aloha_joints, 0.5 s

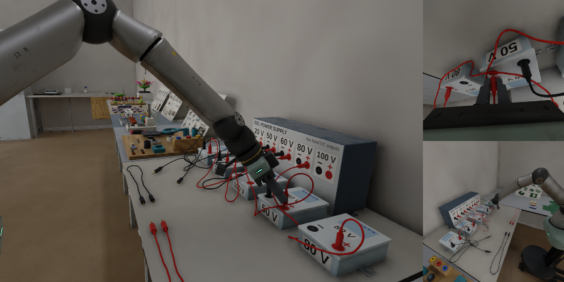R joints -15 49 -27 91 -22 14 60, 720 -125 84, 48 -41 -78, 63 78 -2, 13. Torso joints 502. Base. Camera 236 -508 375, 55 80 -25, 83 -56 3
[-0.259, 0.852, -0.468, 1.584, -0.375, 0.247, 1.044, 0.12, 0.502, 0.000, 0.000, 0.000]

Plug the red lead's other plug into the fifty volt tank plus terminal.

[-0.259, 0.882, -0.467, 1.581, -0.370, 0.234, 1.050, 0.00, 0.502, 0.000, 0.000, 0.000]
